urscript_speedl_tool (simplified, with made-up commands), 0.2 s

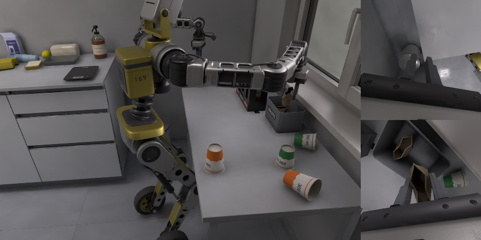R 457 523 1055, 0 100 0, 84 0 -55, 37. L 94 509 1551, 0 100 0, -37 0 -93, 20. Base. Camera 1431, -2 51 86, 100 4 0

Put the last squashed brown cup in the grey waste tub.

right: speedl(in_tool([0.004, 0.005, 0.035, 0.00, -0.01, -0.04]), a=5)
right: rq_move(174)
left: speedl(in_tool([0.000, 0.000, 0.000, 0.00, 0.00, 0.00]), a=5)
left: rq_move(209)
set_base([0.000, 0.000, 0.00])
